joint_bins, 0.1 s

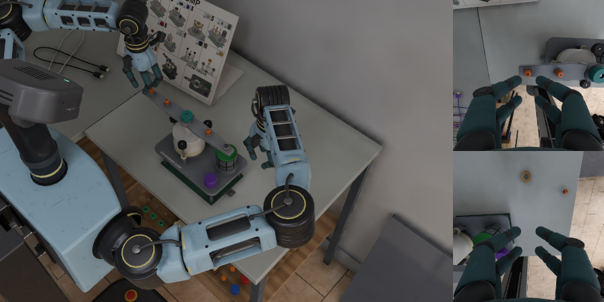R joints 101 39 -101 91 -80 85 -36, 513 -162 189, -1 3 -100, -6 -100 -3, 22, tips 19 -19 131, 19 19 131, -19 19 131, -19 -19 131. L joints 116 53 -104 110 -73 91 -34, 441 207 257, 0 0 -100, 2 -100 0, 20, tips 19 19 131, 19 -18 131, -19 -18 131, -19 18 131. Torso joints 751. Base. Camera -98 -599 1230, 43 40 -81, 68 -73 0

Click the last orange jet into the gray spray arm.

122 130 125 120 124 122 119 50 128 128 128 128 128 128 128 128 128 128 128 128 128 128 128 128 128 128 128 47 128 128 128 128 128 128 128 128 128 128 128 128 128 128 128 128
